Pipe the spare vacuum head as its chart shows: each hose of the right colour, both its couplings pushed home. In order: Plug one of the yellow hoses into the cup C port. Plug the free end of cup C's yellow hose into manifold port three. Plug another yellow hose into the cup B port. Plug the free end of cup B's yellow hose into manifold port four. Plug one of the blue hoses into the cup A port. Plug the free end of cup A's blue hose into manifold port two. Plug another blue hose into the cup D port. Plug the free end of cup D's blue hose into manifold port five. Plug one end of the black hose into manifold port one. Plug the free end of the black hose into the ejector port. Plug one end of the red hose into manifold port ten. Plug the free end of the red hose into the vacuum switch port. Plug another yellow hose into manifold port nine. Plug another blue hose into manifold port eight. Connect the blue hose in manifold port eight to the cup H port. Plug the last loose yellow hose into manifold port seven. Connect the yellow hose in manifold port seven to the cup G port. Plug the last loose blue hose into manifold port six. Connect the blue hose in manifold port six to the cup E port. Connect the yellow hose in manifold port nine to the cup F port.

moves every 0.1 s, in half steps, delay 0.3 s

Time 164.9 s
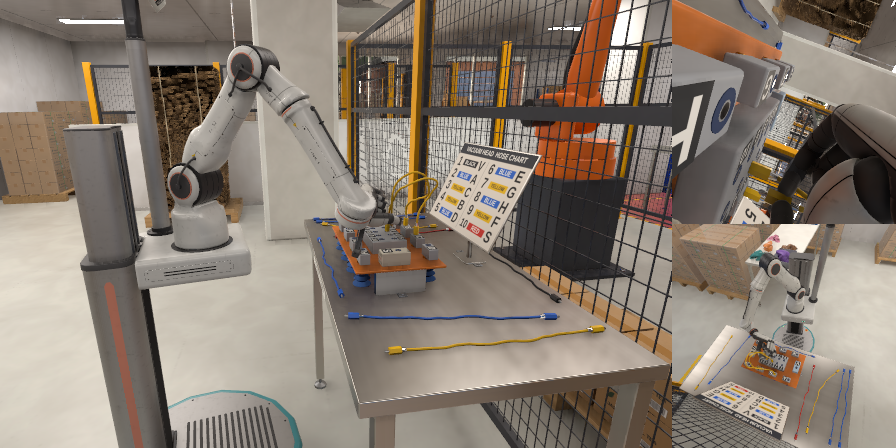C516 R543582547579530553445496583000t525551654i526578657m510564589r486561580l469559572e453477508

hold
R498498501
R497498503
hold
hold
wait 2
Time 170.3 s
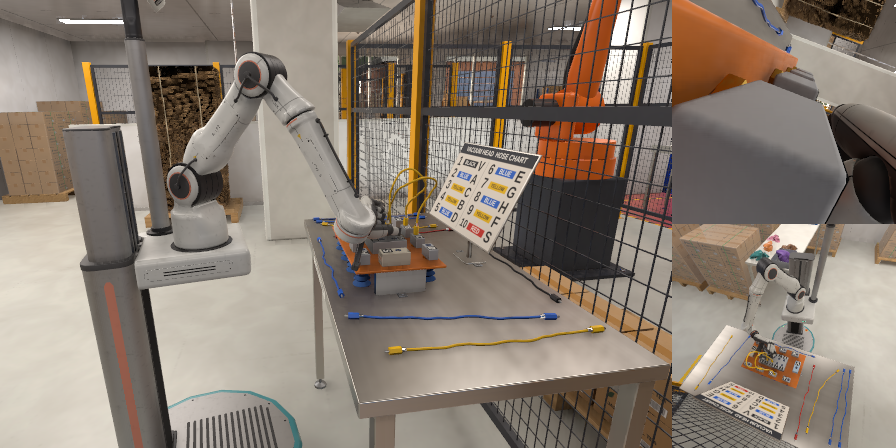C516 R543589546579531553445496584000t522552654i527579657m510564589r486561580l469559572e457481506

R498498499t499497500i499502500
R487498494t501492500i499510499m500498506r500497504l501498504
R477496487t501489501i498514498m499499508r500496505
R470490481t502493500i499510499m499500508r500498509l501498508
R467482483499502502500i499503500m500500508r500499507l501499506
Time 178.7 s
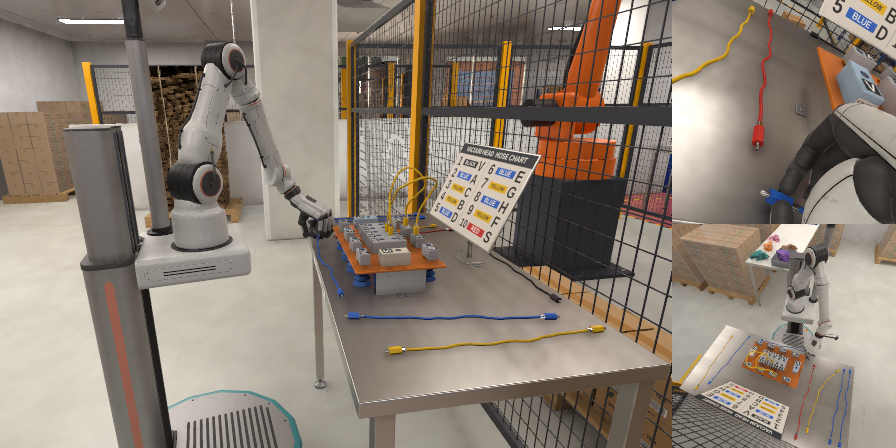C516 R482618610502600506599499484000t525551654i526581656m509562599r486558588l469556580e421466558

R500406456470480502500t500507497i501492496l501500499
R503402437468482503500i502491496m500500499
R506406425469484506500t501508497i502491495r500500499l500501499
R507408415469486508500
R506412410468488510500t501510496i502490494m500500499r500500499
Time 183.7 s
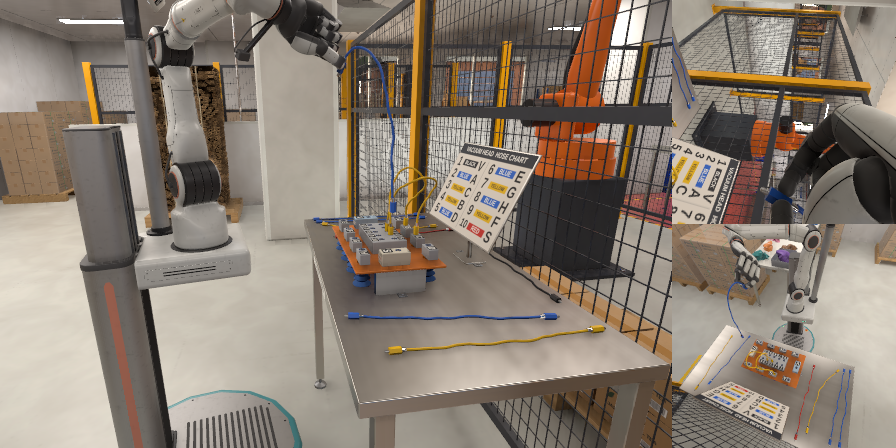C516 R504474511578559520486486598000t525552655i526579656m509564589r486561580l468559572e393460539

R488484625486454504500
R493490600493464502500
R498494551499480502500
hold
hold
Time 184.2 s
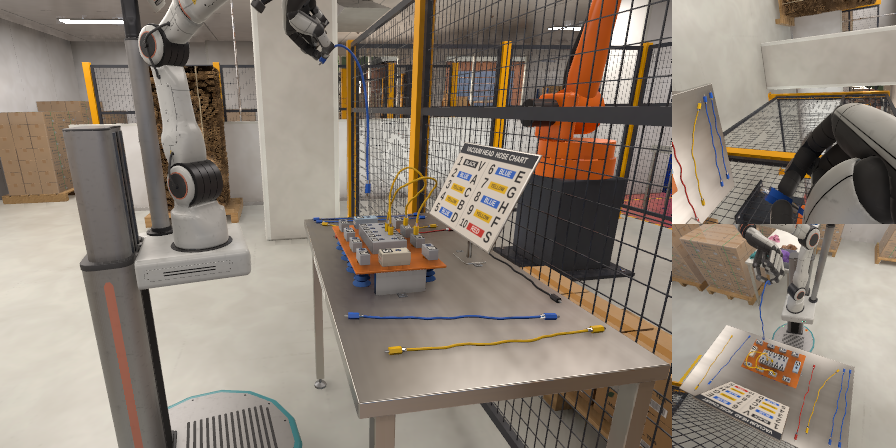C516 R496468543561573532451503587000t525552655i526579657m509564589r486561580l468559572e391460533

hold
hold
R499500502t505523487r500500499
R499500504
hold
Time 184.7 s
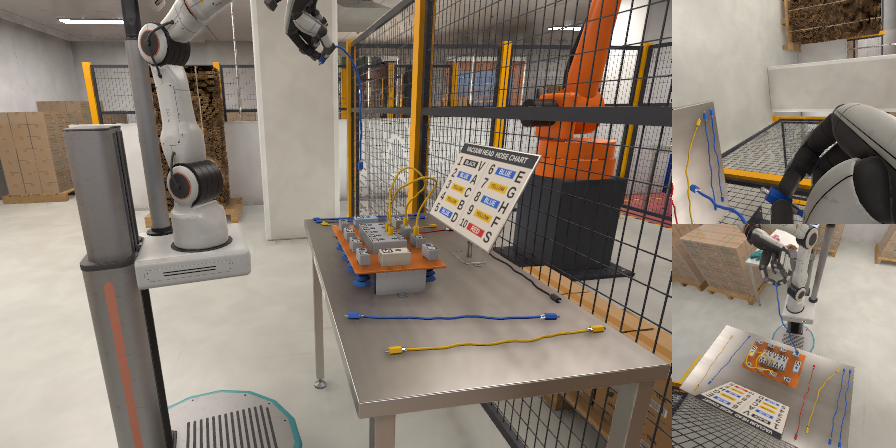C516 R495468547559573535446503584000t525552655i526579657m509564589r486561580l468559572e392460533

hold
hold
hold
hold
hold
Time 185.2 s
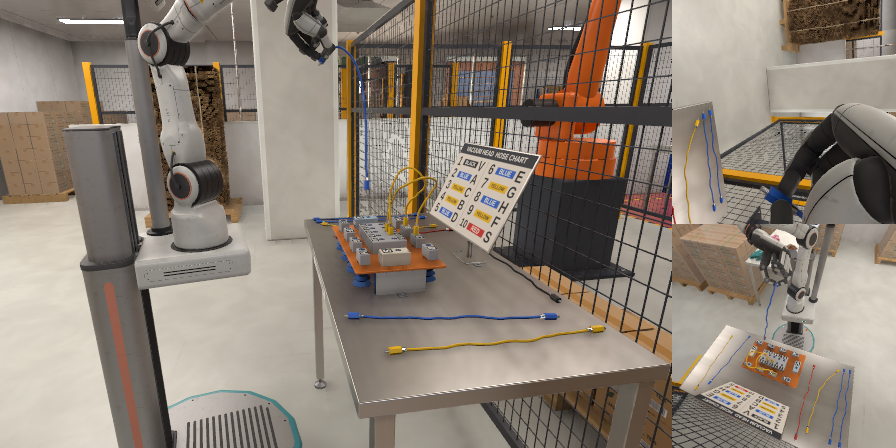C516 R495468547559573536446502584000t525552655i526579657m509564589r486561579l468559572e392460533

R500500552497484497500
R500500604495468496500
R502504627493464496500
R504510626495466496500
R505518624499470498500
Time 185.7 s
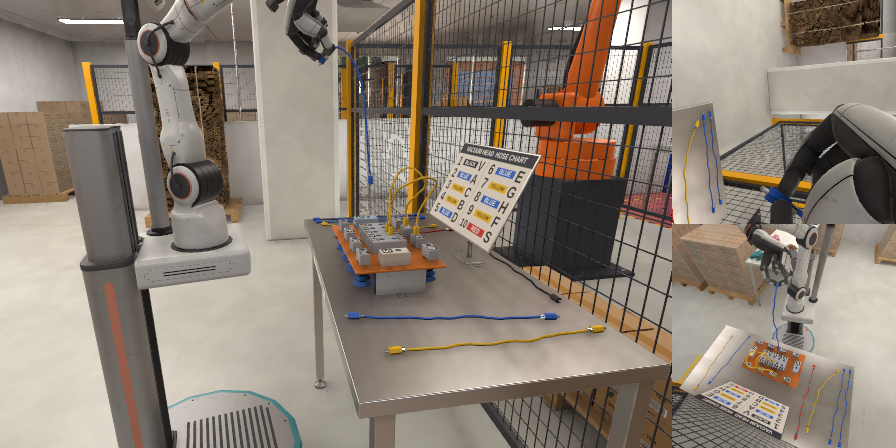C516 R495468551557573538442503582000t525552655i526579657m509564589r486561579l468559572e392460532

R507526622502474499500
R510534619504478501500
R511542615506484502500
R514552614505490504500
R512556611505496504500
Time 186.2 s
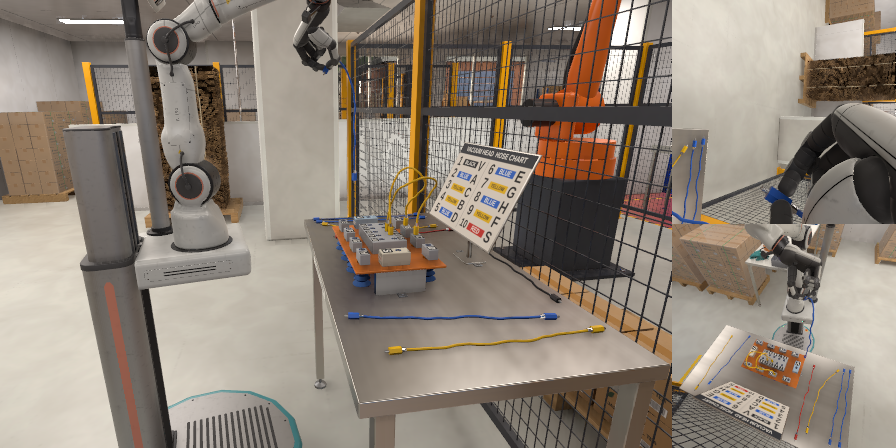C516 R496474589545575549421509560000t525552655i526579657m509564589r486561579l468559572e403459528

R513560608507498504500
R513564603507500504500
R514572599507504504500
R512574599507506504500
R511578593506506502500
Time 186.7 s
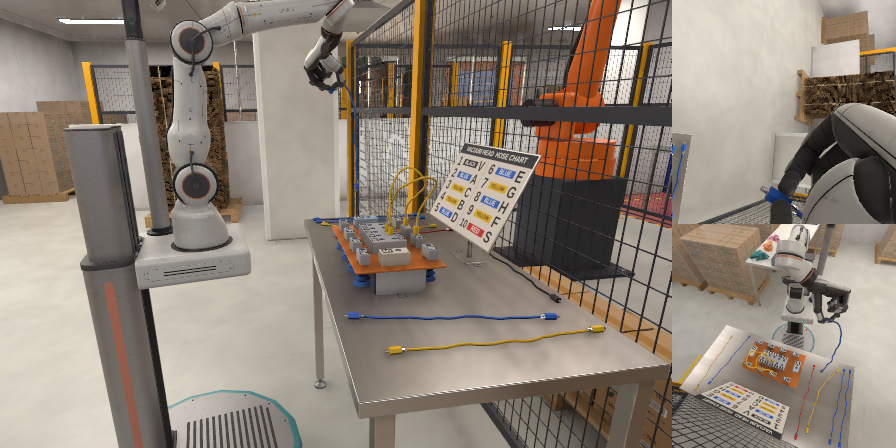C516 R499489620539576553417504555000t525552655i526579657m509564589r486561579l468559572e413460532

R511584588506508502500
R507594579506508502500
R504600561504508499500
R502602530503508497500
R504604501503508497500
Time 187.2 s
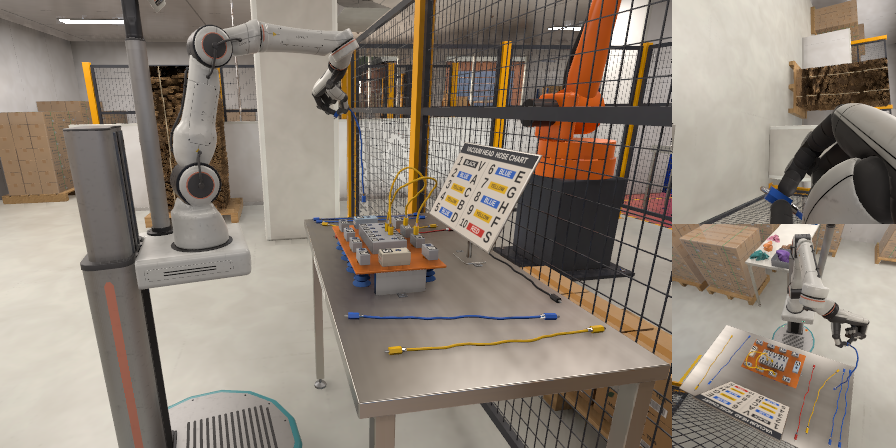C516 R503512646538576552420499560000t525552655i526579657m509564589r486561579l468559572e421462540

R519594470504510495500
R536586446504514493500
R552574427504520493500
R563568416506524493500
R568558413506526493500
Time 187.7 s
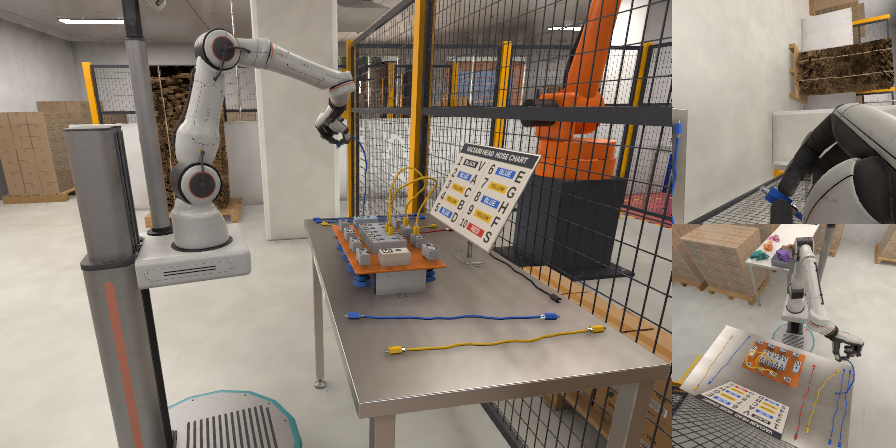C516 R506539649544575549426500567000t525552655i526579657m509564589r486561579l468559572e423462541

R568556411504528493500
R568550411505530491500
R569546409505530491500
R569544409503530490500
R566542413502530492500
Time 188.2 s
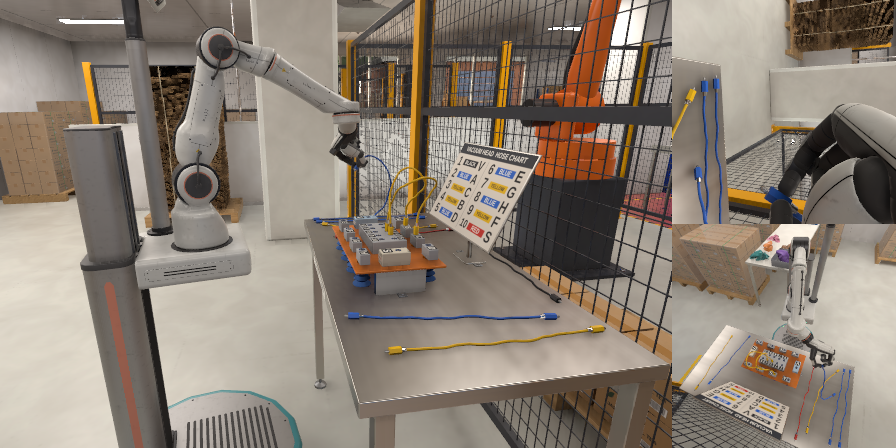C516 R525556626559569542443499582000t525552655i526579657m509564589r486561579l468559572e425462537

R561538417502530492500
R551530429500526492500
R537522448500520494500t504524486i504480487
R525514463499514496500
R512506480
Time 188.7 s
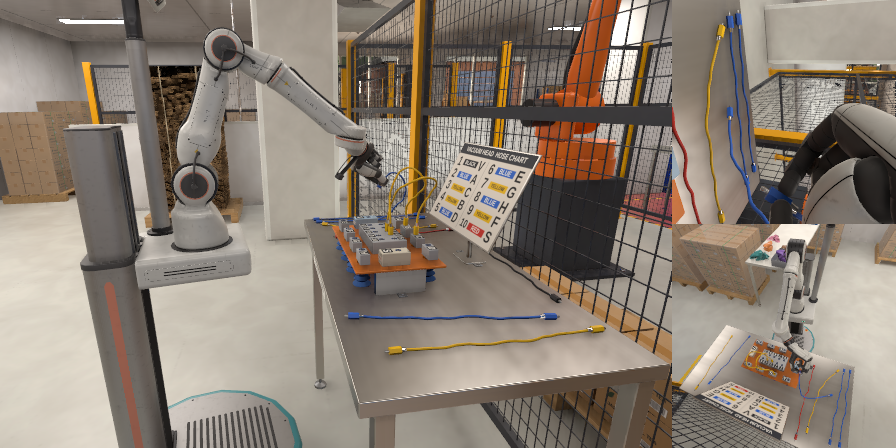C516 R544568603573563526467498594000t525552655i526579657m509564589r486561579l468559572e431463534

R502500492499504498500
hold
hold
hold
hold
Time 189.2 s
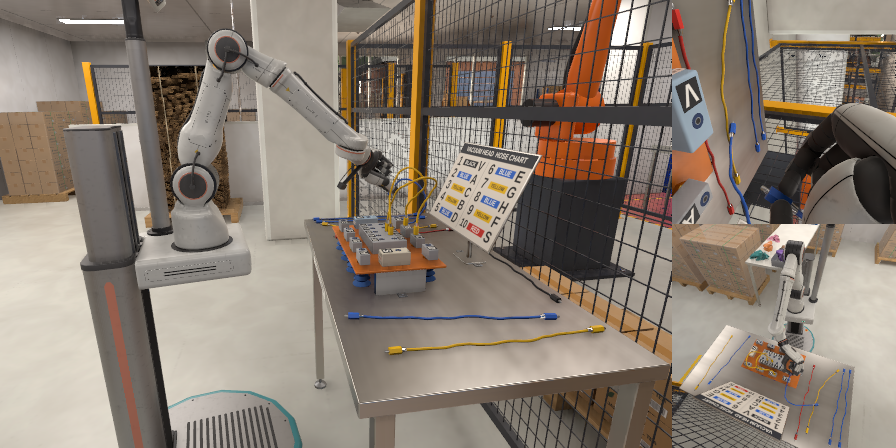C516 R549571596576561520475500597000t525552655i526579657m509564589r486561579l468559572e432464534

R498496499
R497496497
R497496497
hold
hold
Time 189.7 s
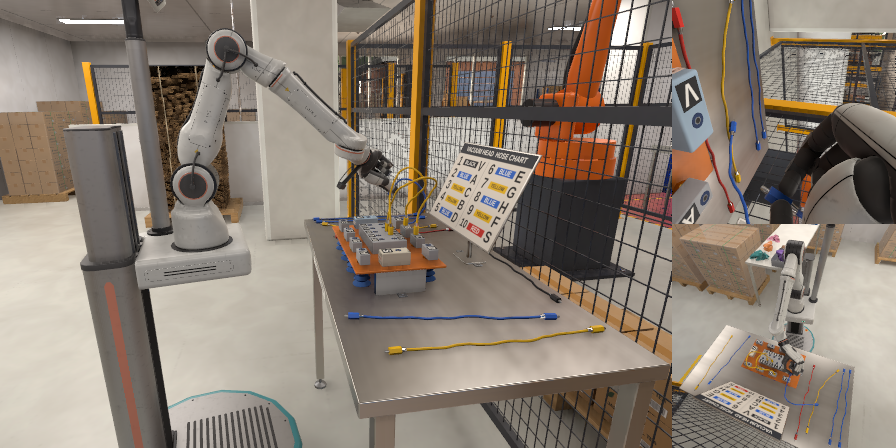C516 R549570596577561519475500597000t525552655i526579657m509564589r486561579l468559572e431464534

R500500500499504496500
R500502500499508489500
R500506500498510485500
R502508501499512481500
R504510501498514479500
R504512501496516476500
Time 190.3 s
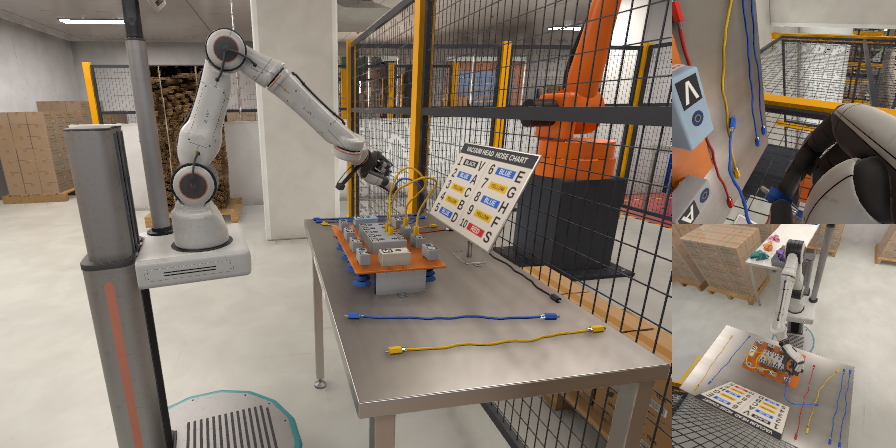C516 R549571596580558516479502598000t525552655i526579657m509564589r486561579l468559572e430463535

R502512499496516476500
R504514499496516478500
R506516500496516476500
R506520500498516477500
R507526498497514481500
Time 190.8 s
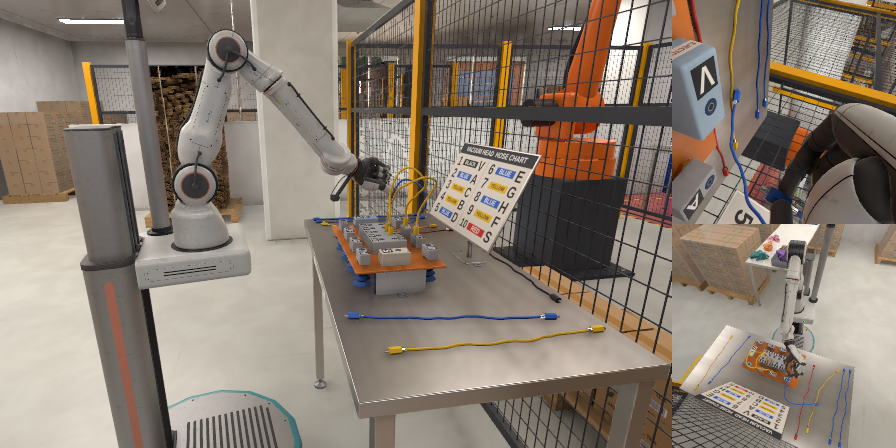C516 R552573595591541502494507600000t525552655i526579657m509564589r486561579l468559572e432464538

R507528496498510485500
R505530497498506491500
R502528499
R501518498
hold
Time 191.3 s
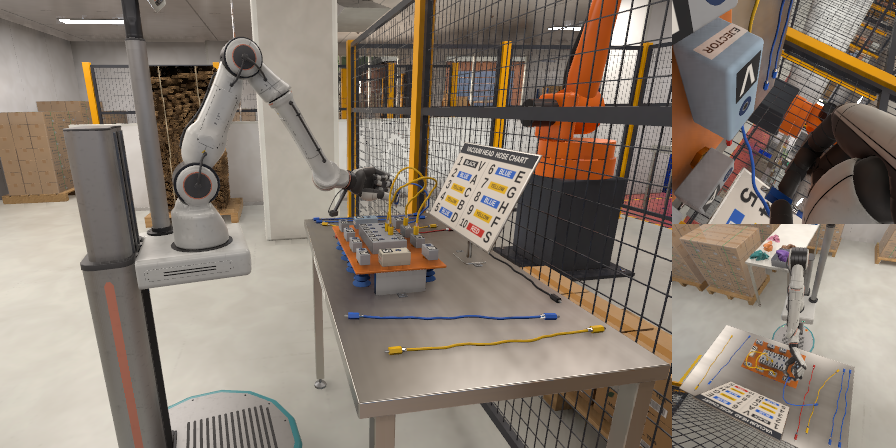C516 R554578594596526491507509599000t525552655i526579657m509564589r486561579l468559572e439468544

hold
hold
hold
R499510498
R499522498
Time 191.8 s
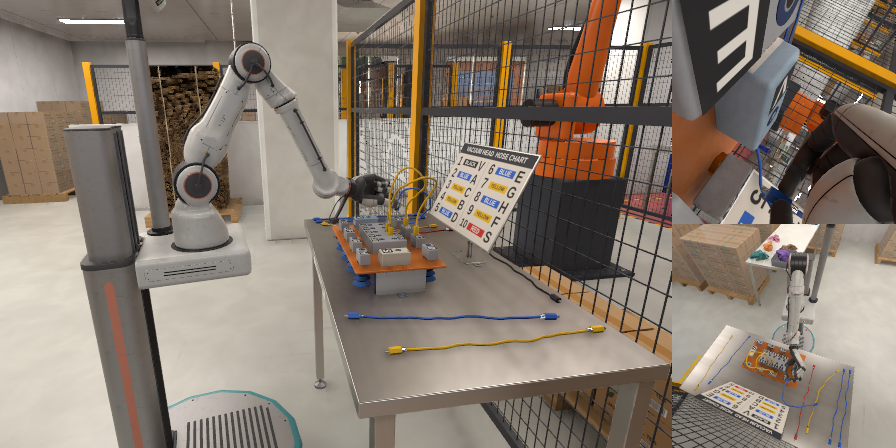C516 R555583594596525490508510599000t525552655i526579657m509564589r486561579l468559572e443470546

R501520498
R501510498
R499506498
R497504497
R493502496
